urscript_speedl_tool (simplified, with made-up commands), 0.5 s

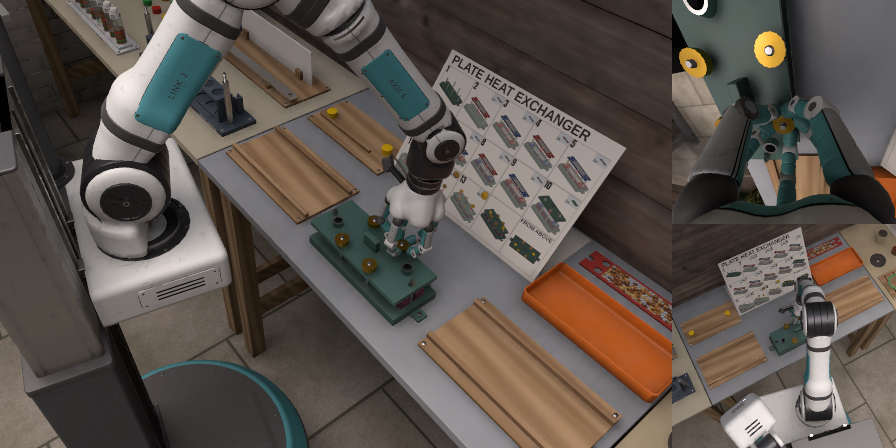R 140 805 746, -13 99 -1, 90 12 -42, 20, tips 0 -17 146, 12 -11 144, 16 7 144, -3 19 145, -19 -2 146. Base. Camera 886, 1 71 70, 100 -2 0

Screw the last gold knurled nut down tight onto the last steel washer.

speedl(in_tool([0.003, -0.002, 0.002, 0.00, 0.00, -0.01]), a=5)
rq_move(248)
set_thumb([0.002, -0.001, -0.001])
set_index([0.004, 0.006, 0.002])
set_middle([0.000, 0.003, 0.001])
set_ring([-0.002, -0.002, 0.000])
set_little([0.000, -0.002, -0.002])
set_base([0.000, 0.000, 0.000])
